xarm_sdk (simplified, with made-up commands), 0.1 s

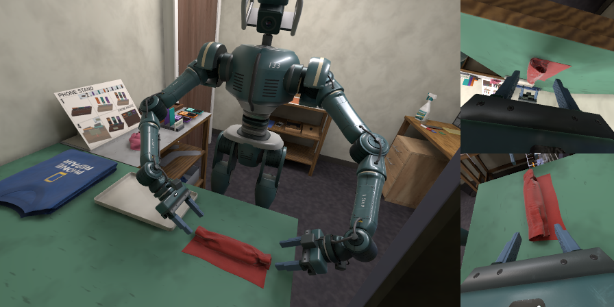R 523 -35 863, 0 77 -64, 100 0 0, 68. L 521 252 862, -1 -77 -64, 100 0 -1, 68. Base. Camera 979 195 1417, -83 -25 -49, -35 93 11
right.set_servo_cartesian([523.1, -34.6, 863.1, -179.7, -50.5, 89.6])
right.set_gripper_position(525)
left.set_servo_cartesian([520.6, 252.2, 861.9, -179.2, 50.2, 90.4])
left.set_gripper_position(528)
base.move(0.0, 0.0, 0.0)

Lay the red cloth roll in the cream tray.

right.set_servo_cartesian([522.2, -23.8, 850.1, -179.4, -50.5, 89.3])
left.set_servo_cartesian([520.5, 239.4, 848.9, -179.0, 50.2, 90.7])
